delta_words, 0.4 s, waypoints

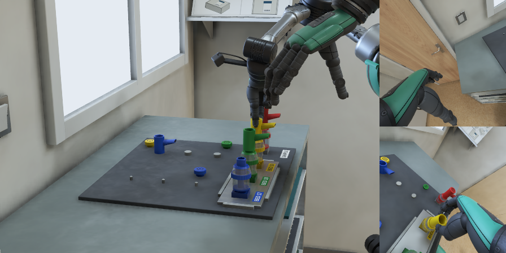R 164 408 1459, 0 100 -1, 19 1 98, 21, tips 15 28 124, 23 64 125, 5 64 125, -10 42 56, -22 41 51. L 185 216 925, 1 100 0, 99 -1 11, 96, tips 15 12 123, 21 -106 124, 4 -106 125, -13 -107 122, -28 -104 102. Base. Camera 553, 0 28 96, 100 2 0

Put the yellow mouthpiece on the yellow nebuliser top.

R down 2 tipaway 0 open 3t500498500i500502500m500502500r500500500l501499501 L left 1 away 1 tipaway 0 B500500500
